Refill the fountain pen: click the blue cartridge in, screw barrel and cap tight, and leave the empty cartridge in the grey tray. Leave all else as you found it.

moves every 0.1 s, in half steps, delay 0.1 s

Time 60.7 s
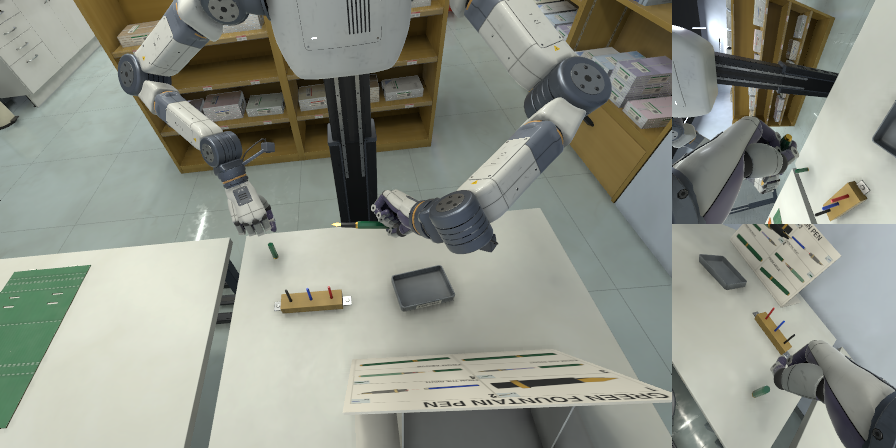C550 R435659383501600499542499409000t536569602i520541567m506540569r490537563l478537560e365589459 L506635357437577506496504400000t536440613i521458566m505460564r490463559l478463555e589586385

Rt494497504l501500500
Rt497487512
Rt502486510
Rt504486509l500500501
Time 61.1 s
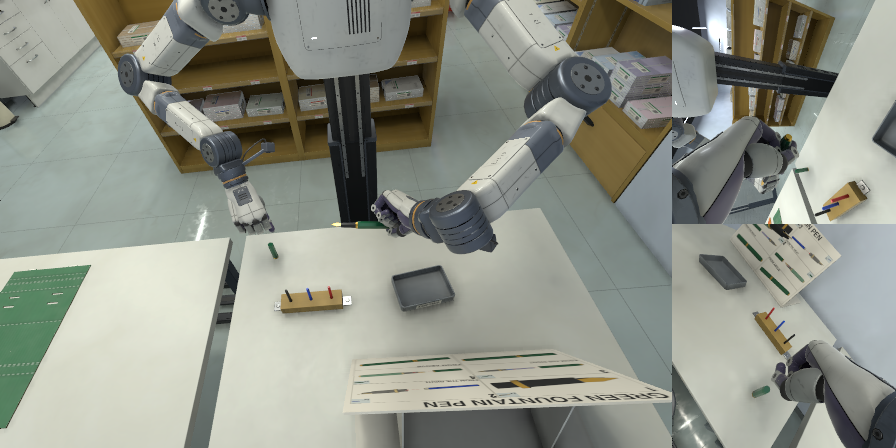C550 R435659382501600499542499409000t533560609i520542564m506540564r490537561l479537557e365589459 L506635357437577506496504400000t536440613i521458566m505460564r490463559l478463555e589586385

Rt503488506
Rt502488505
Rt501491503
hold
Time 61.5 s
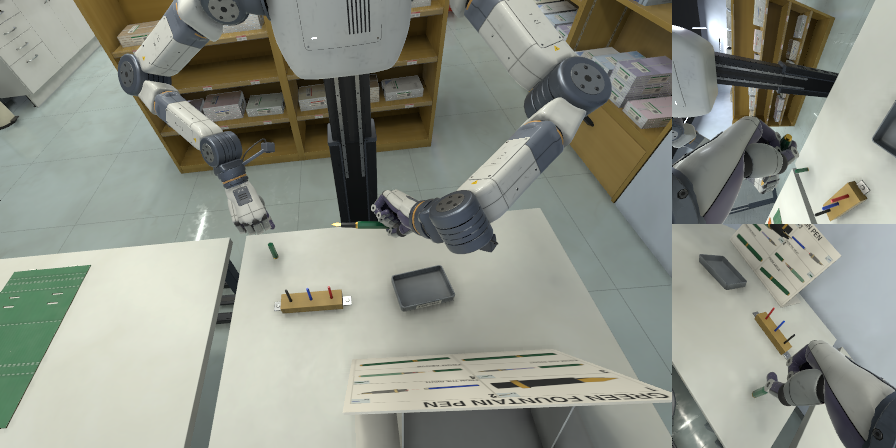C550 R435659382501600499542499409000t537544617i520542564m506540564r490537561l478537558e365589459 L506635357437577506496504400000t536440613i521458566m505460564r490463559l478463555e589586385

hold
hold
R506456484488508509500 L475492500485500487500
R512418466474516521500e530542511 L451486500467500475500
R521420441462530530500e573594503 L443482502460502471500
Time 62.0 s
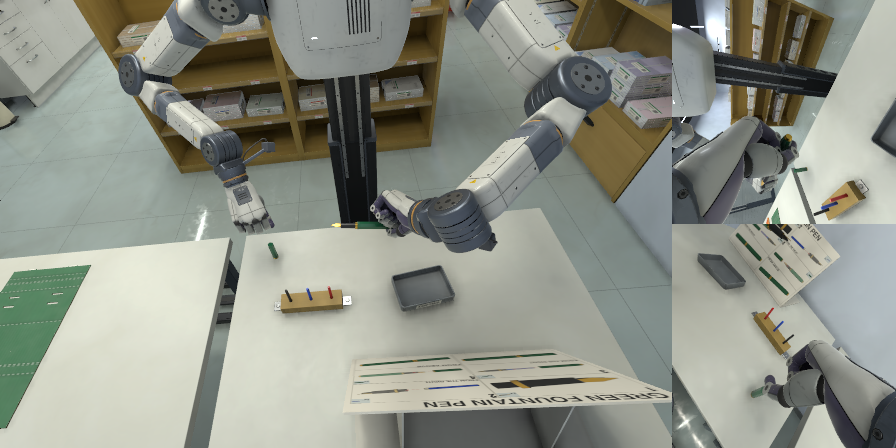C550 R435656381498600497540498409000t537541618i520542564m506540564r490537561l478537558e366591460 L505635356440580503496500400000t536440613i521458566m505460564r490463559l478463555e588585384

R530448419459544533500e626642486 L451486504459502469500
R554470411465552527500e672656462 L451488502459500469500
R575482418476550520500e688632442 L448488498462500470500
R560490448487534513500e631574454 L465490498475500481500
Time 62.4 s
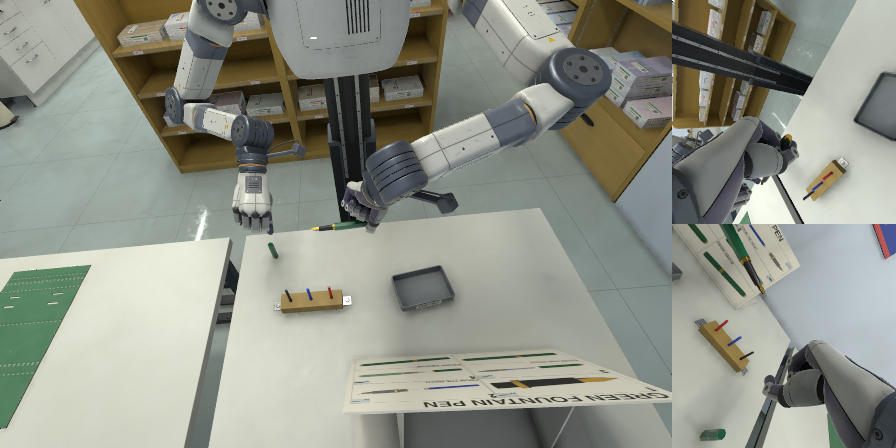C550 R441643366474593475516479404000t537541618i520542564m506540564r490537561l478537558e389615457 L494632356459588478492472404000t536440613i521458566m505460564r490463559l478463555e581578377

R526496481 L485496499
hold
R499500502
hold
